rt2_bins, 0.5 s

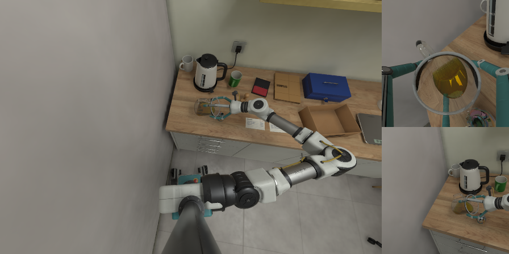R 511 -159 117, 35 79 -50, 23 -59 -77, 99, tips 0 -52 199, 47 31 199, -50 31 199. Camera 80 -15 915, 36 -2 -93, -8 -100 -1

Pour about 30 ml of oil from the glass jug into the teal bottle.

0 127 122 123 138 125 128 133 127 128 128 128 129 128 128 129 128
